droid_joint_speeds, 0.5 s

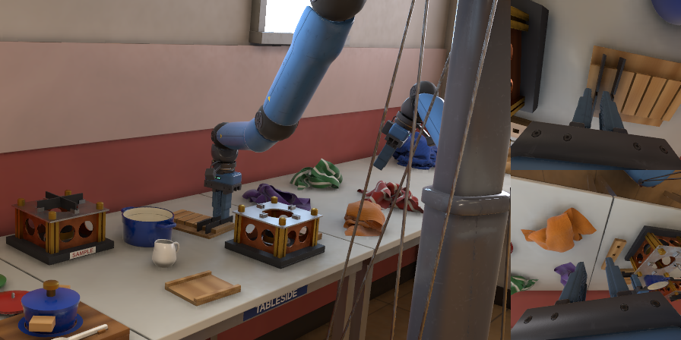R joints 12 -9 129 21 -104 -46, 417 -211 228, 32 28 -91, -67 74 0, 34. L joints -3 31 48 0 -79 -57, 603 186 55, 0 0 -100, 86 50 -1, 17. Torso joints 781. Base. Camera -1047 978 613, 86 -46 -23, -46 -89 7

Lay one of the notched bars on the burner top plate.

[0.00, 0.00, 0.00, 0.00, 0.00, 0.00, 0.64, 0.01, 0.02, -0.06, 0.00, 0.05, -0.01, 0.82, 0.000, 0.000, 0.000, 0.000]
